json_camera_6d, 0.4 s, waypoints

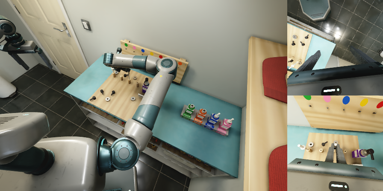R -122 -203 995, 29 2 96, 85 45 -27, 10. L -659 -179 804, -4 57 82, -99 7 -9, 128. Base. Camera 894, 4 -56 -82
{"right": {"position": [-0.122, -0.203, 0.995], "rotation": [0.439, -0.892, -0.110, 0.850, 0.452, -0.270], "gripper": 0.010}, "left": {"position": [-0.659, -0.179, 0.804], "rotation": [0.108, 0.821, -0.560, -0.993, 0.067, -0.093], "gripper": 0.128}, "base": [0.000, 0.000, 0.000]}

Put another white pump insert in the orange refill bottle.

{"right": {"position": [-0.085, -0.246, 0.896], "rotation": [0.444, -0.889, -0.111, 0.846, 0.456, -0.275], "gripper": 0.007}, "left": {"position": [-0.659, -0.179, 0.803], "rotation": [0.108, 0.822, -0.559, -0.993, 0.067, -0.093], "gripper": 0.128}, "base": [0.000, 0.000, 0.000]}
